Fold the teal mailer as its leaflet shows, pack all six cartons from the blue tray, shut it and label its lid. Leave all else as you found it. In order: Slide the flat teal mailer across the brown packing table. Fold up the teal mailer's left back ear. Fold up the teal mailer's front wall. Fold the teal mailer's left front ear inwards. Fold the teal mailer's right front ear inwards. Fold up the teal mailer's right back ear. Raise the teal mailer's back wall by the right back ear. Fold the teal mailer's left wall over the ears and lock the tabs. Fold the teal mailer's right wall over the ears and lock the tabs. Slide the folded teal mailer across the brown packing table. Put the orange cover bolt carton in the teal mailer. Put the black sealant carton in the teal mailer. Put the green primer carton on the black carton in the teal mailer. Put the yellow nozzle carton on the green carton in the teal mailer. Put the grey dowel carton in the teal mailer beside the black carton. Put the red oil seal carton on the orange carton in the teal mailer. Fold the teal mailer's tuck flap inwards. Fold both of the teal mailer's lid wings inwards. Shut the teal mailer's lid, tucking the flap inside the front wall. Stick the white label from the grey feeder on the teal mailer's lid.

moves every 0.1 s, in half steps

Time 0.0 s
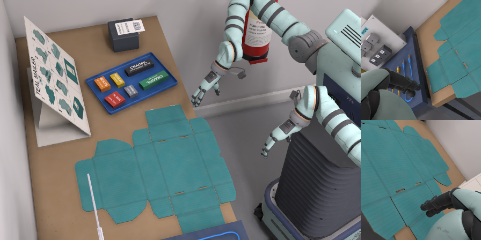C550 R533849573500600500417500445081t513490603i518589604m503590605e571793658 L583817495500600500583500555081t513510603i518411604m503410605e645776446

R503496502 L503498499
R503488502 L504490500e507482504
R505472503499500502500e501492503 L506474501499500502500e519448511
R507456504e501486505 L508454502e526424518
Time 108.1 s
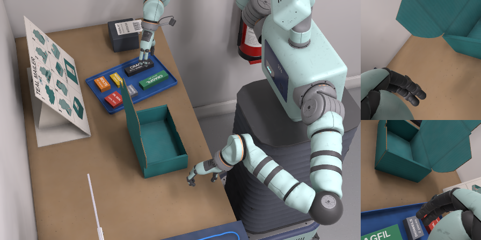C550 R477841616504600500463501407052t513507604i518571605m504572605e534761676 L527840477500600500599500513050t513491604i518430606m503429605e607799431

R475488469491498512500
R456480448485498523500
R439472429479500531500
R426464411474504537500
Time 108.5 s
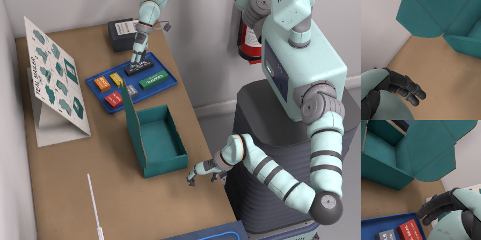C550 R467837605489599489465486408052t513507604i518571605m504572605e529762672 L527840477500600500599500513050t513491604i518430606m503429605e607799431

R411454400470510543500
R401446396468518550500
R393438401470528551500e448552454 Le498502500
R392432419474538547500e452564454
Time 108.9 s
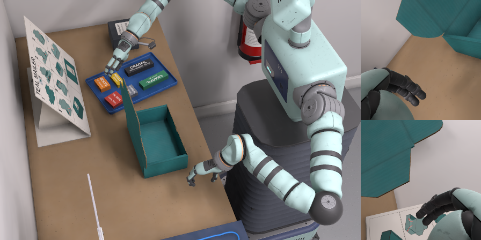C550 R444826583455585473464454419052t513507604i518571605m504572605e518770663 L527840477500600500599500513050t513491604i518430606m503429605e607799431

R398434449480548539500e458576456
R407440480487554529500e468584461
R418458512495556514500e476590463
R434486541500554496500e484592465
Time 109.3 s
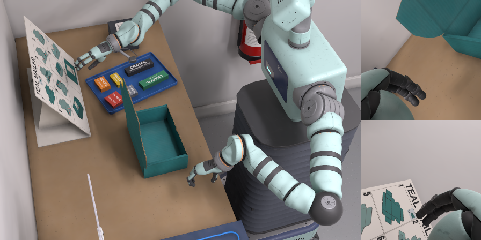C550 R422814578432572487447440440052t513507604i518571605m504572605e511786655 L527840477500600500599500513050t513491604i518430606m503429605e607799431

R453516562503548480500e492592466
R473548573506540464500e501590470
R495570576508528454500e507584472
R515586571506514448500e513578475
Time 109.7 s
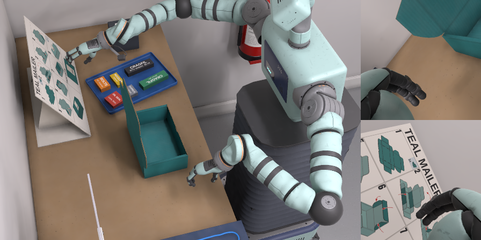C550 R416824593451587508420459457052t513507604i518571605m504572605e511804649 L527840477500600500599500513050t513491604i518430606m503429605e607799431

R531590563500504448500e517570479
R541588554496496450500e519564483
R544580544494490456500e517554485
R544566534492488464500e515544487
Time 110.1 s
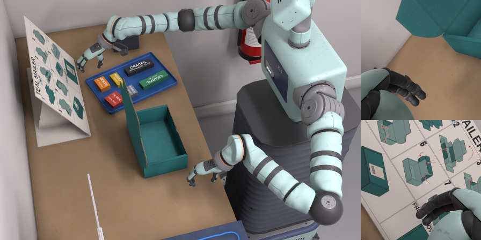C550 R425844604486599505411490455052t513507604i518571605m504572605e515818646 L527840477500600500599500513050t513491604i518430606m503429605e607799431

R537548524493488474500e514532489
R529532515493490482500e510520492
R516514507e504508494
R506502504e500502496
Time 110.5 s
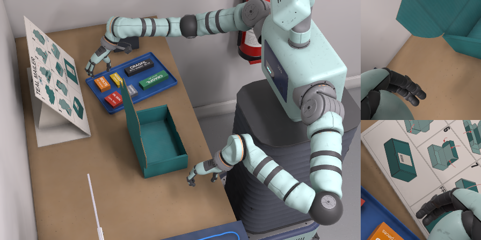C550 R431852608500600500414500449052t513507604i518571605m504572605e518824645 L527840477500600500599500513050t513491604i518430606m503429605e607799431

hold
hold
R502496500500500500500
R502504502500498500500
R502528502500494500500
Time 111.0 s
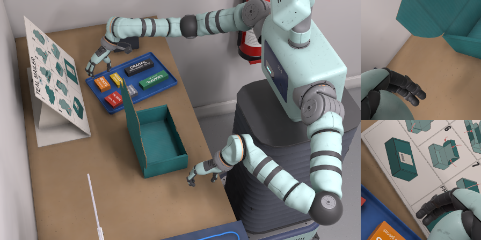C550 R431853608500600500414500449052t513507604i518571605m504572605e518824645 L527840477500600500599500513050t513491604i518430606m503429605e607799431

R504548500500490498500
R504550500500490500500
R502542500500494500500
R502536500
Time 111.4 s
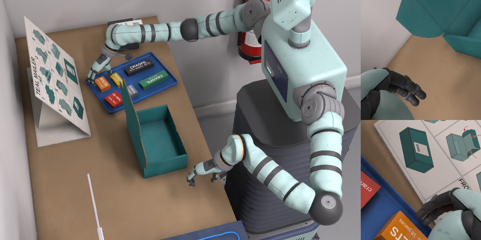C550 R431863608501600500417500444052t513507604i518571605m504572605e519827643 L527840477500600500599500513050t513491604i518430606m503429605e607799431

R502528500
R502512502
hold
hold
Rt500505500i500495500m500496500
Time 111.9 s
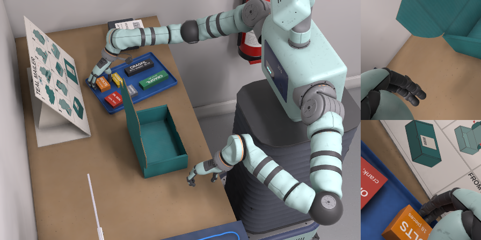C550 R431868608501600500418501443052t513507604i518571605m504572605e519828642 L527840477500600500599500513050t513491604i518430606m503429605e607799431

Rt500506500i500494500m500495500
Rt500506500i500494500m500495500
Rt500505500i500495500m500495500
Rt500504500i500495500m500495500
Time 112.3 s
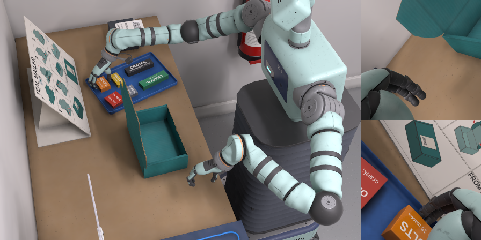C550 R431868608501600500417501444040t513512604i518565605m504566605e519828642 L527840477500600500599500513050t513491604i518430606m503429605e607799431

Rt500499500i500501500m500495500
Rt500502500i500499500m500499500
Rt500509499i500496499m500499499
Rt501516498i499491499m500497499
Rt501517497i499490499m500495499
Rt501517497i499489499m500494499
Ri500489498m500493498
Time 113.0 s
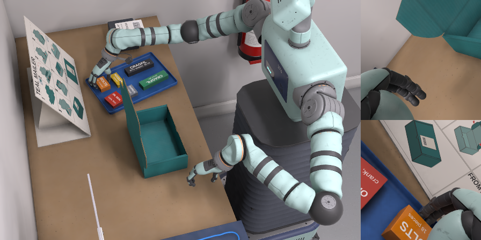C550 R431867608501600500417501444037t513514604i518564605m504564605e519828642 L527840477500600500599500513050t513491604i518430606m503429605e607799431

hold
hold
R504466500
R506436498
R522422491500502500500
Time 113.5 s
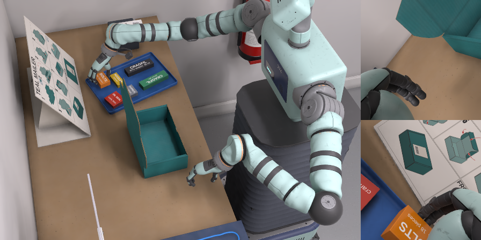C550 R432859607500600500417500444037t513514604i518563605m504564605e519826644 L527840477500600500599500513050t513491604i518430606m503429605e607799431

R543422480500504500500
R565442467500504500500
R582466454500506500500
R588476444500508498500
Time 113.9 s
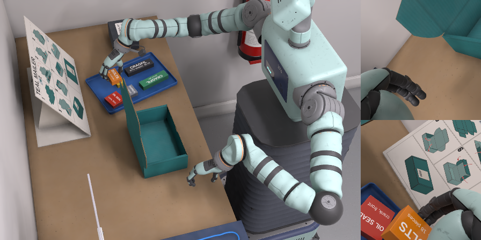C550 R447849599499600501415500448037t513514604i518563605m504564605e523827651 L527840477500600500599500513050t513491604i518430606m503429605e607799431

R585478440500508498500
R583478434498506498500e508518490
R579478430498506498500
R575478425500508498500
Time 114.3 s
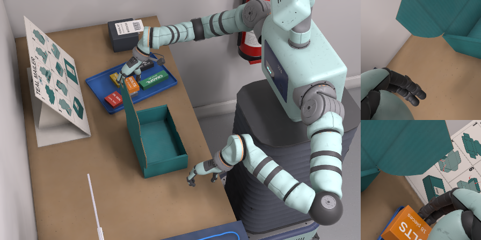C550 R464844585500600500412500453037t513514604i518563605m504564605e526831650 L527840477500600500599500513050t513491604i518430606m503429605e607799431

R568480421500508498500
R564482415500506498500
R558484411500506498500e479508431
R550486408498508500500e480510421
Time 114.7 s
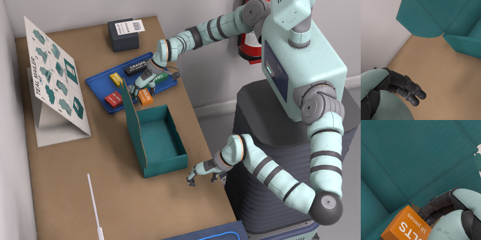C550 R477841566500600500409500458037t513514604i518563605m504564605e521832639 L527840477500600500599500513050t513491604i518430606m503429605e607799431

R546488406498508500500e480506415
R540494404500506498500
R533498400500506498500
R527500401498506500500
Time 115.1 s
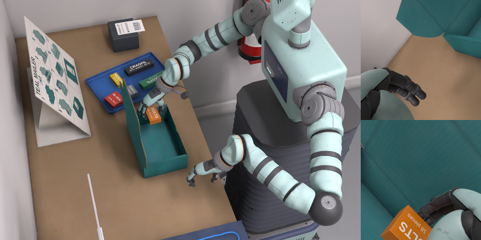C550 R485841544501600500407501463037t513514604i518563605m504564605e518833619 L527840477500600500599500513050t513491604i518430606m503429605e607799431

R523504401498506502500
R517508401500506500500
R512514403500506500500
R509530424498504502500e496472448
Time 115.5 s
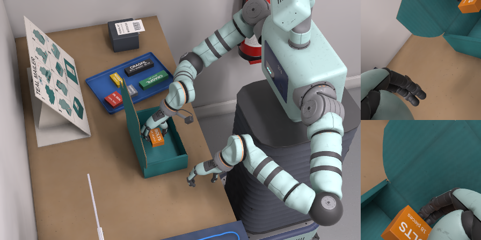C550 R488845522501600501405501468037t513514604i518563605m504564605e518830599 L527840477500600500599500513050t513491604i518430606m503429605e607799431

R504546450e491478478
R499558478496502500500e500498498
R500566498e508514508
R500564506e509518512
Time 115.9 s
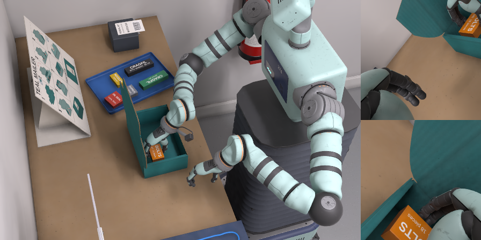C550 R488858517501600500405501469037t513514604i518563605m504564605e519829597 L527840477500600500599500513050t513491604i518430606m503429605e606799431

R500560506e508516510
R500544504m500495499e506510506
R502526502
R502512504
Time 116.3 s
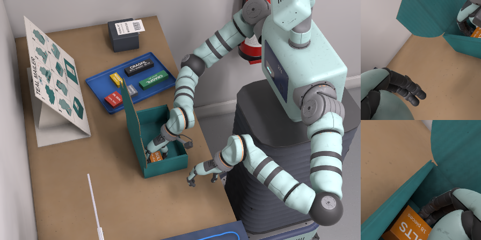C550 R488868517501600500405501469037t513514604i518563605m504564605e520831599 L527840477500600500599500513050t513491604i518430606m503429605e607799431

R502500504500500500500t501513498i500492499m500496500
Rt500504500i500497500m500499500
Rt500499500i500501500m500501500
Rt500499500i500501500
Rt500498500i500502500m500502500
Rt500498500i500502500m500502500
Rt500496500i500505500m500504500
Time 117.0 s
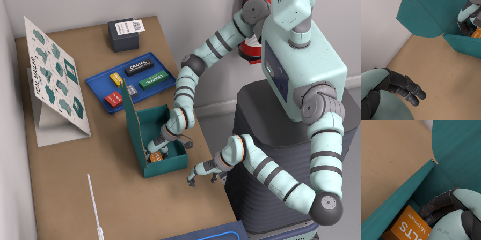C550 R488868517501600500405501469043t512511605i518566605m503567606e520831599 L527840477500600500599500513050t513491604i518430606m503429605e607799431

Ri500504500
Rt500498500
hold
Rm500501500
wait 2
R500464502
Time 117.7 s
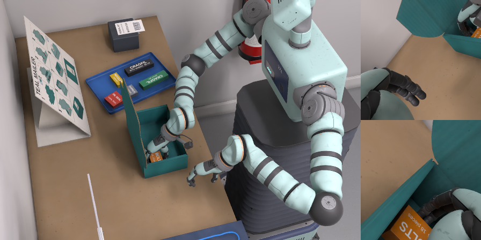C550 R488868517501600500405501469049t512508605i518570605m503570605e520831599 L527840477500600500599500513050t513491604i518430606m503429605e607799431

R500430502
R502408502
R502400510500502500500t500499500i500502500m500502500e483474487
R504422544500512500500e488492511
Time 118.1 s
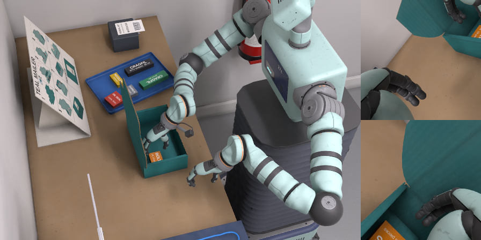C550 R488850518501600499405500469050t512508605i518570605m503571605e518827597 L527840477500600500599500513050t513491604i518430606m503429605e607799431

R504452582502524500500m500501500
R503476604502530500500
R499492610502534500500
R493498610502536500500
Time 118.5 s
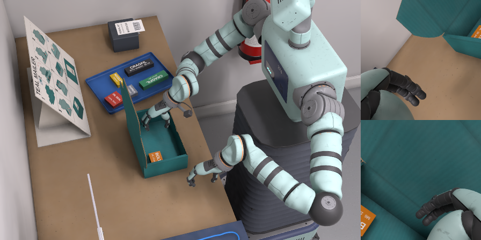C550 R488843538500600499401500489051t512507605i518572605m503572605e521835606 L527840477500600500599500513050t513491604i518430606m503429605e607799431

R489502611502536500500e538546538
R483502607502536500500e568562503
R477502609502538500500e591566470
R477508611504540500500e571546479
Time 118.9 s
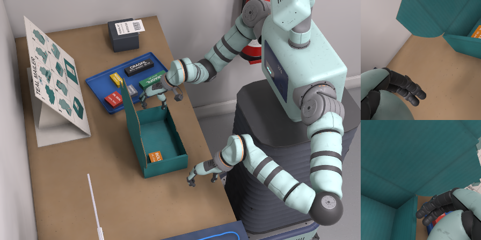C550 R484843561501600498401501516052t512507605i518572605m503572605e535848607 L527840477500600500599500513050t513491604i518430606m503429605e607799431

R475510609504538500500e536524504
R471512609504538500500e513512523
R467512608504540500500e502506534
R467510608502540502500e494502540
